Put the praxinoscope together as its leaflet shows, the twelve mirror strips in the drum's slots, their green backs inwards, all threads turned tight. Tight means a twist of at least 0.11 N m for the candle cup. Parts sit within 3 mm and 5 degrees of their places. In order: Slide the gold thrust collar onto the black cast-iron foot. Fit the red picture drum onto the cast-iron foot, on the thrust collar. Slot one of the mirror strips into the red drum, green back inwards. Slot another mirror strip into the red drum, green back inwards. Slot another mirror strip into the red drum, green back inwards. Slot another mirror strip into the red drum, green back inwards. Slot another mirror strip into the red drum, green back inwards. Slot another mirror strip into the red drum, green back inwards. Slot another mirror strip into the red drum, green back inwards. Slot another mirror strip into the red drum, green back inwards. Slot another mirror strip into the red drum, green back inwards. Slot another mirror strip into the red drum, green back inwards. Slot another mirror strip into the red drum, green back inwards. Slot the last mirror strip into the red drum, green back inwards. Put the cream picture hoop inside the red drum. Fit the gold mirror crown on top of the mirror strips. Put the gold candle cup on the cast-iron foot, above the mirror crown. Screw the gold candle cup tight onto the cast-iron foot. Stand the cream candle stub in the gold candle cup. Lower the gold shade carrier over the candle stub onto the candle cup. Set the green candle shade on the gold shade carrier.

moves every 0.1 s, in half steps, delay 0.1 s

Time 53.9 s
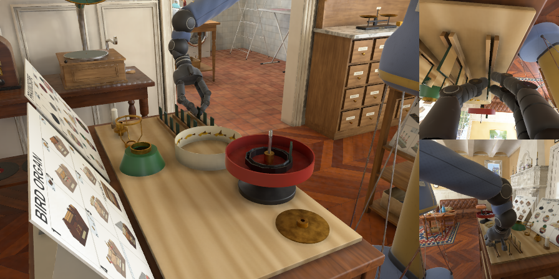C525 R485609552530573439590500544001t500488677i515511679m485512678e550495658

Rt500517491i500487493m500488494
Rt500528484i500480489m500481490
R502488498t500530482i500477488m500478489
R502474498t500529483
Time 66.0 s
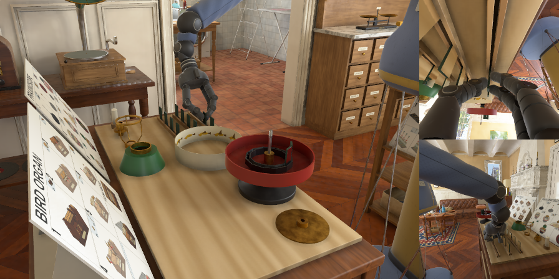C525 R492609539530573439590500544000t500489676i515510678m485510677e548497655

R502494498t500528484
R502482498i500476488
R502466498
R502440498
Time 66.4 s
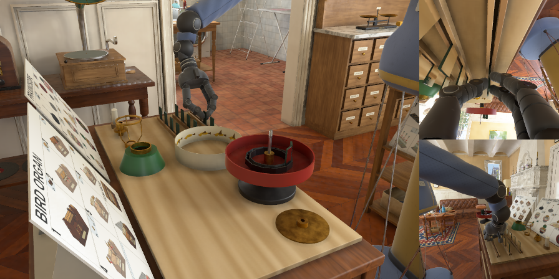C525 R491607539530573439590500544000t500490675i515510678m485510677e548496656

R505420495
R515412479498500500500e510472510
R526416457
R538436431497500497500
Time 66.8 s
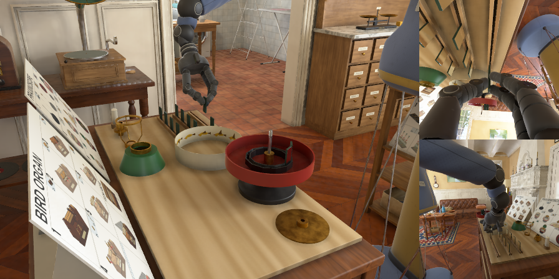C525 R494589535529573438590501544000t500490675i515510678m485510677e551490659

R548460414495498495500
R554480408495498495500
R552486405495500497500e478506472
R554488406495500497500
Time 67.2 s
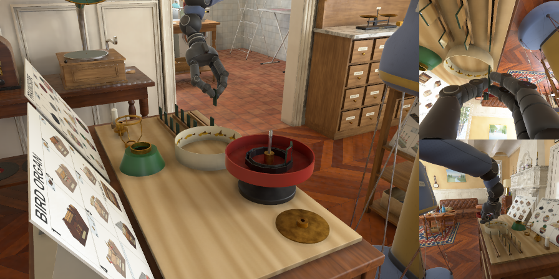C525 R503584518532571437590499544000t500490675i515510678m485510677e547491654

R555488404495500497500
R555490404493500496500
R555490404493500496500e472516463
R554490406495500497500e468510460
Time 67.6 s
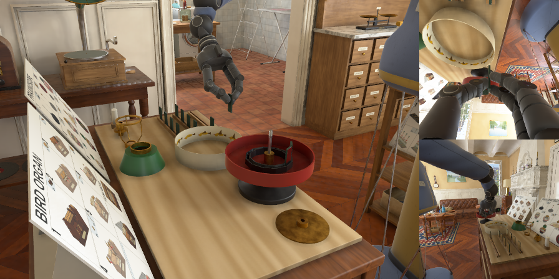C525 R514582498534568434589499545000t500490675i515510678m485510677e540493646

R554490406495500497500e467512458
R555490404492500498500e469518454
R555490404492500498500e468518452
R554490406495500497500
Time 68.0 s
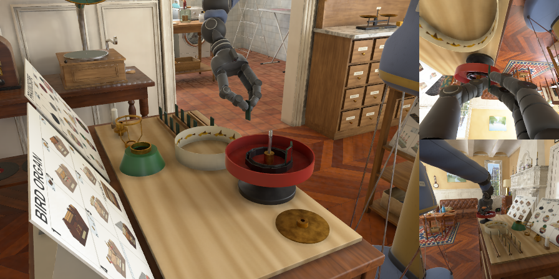C525 R526580477536564432589498545000t500490675i515510678m485510677e532495635

R554490406495500497500
R553490403493500496500
R552494407e467520435
R544508422495500497500e472522442
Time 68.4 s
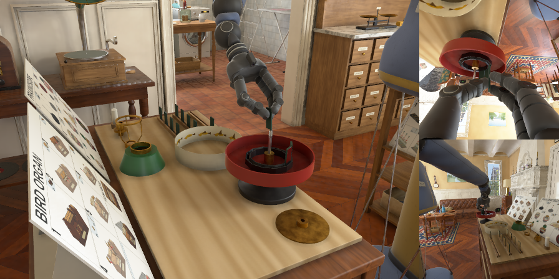C525 R537578457538561430589497546000t500490675i515510678m485510677e525499621

R534524440e482526455
R519536469
R508530492
R502518500
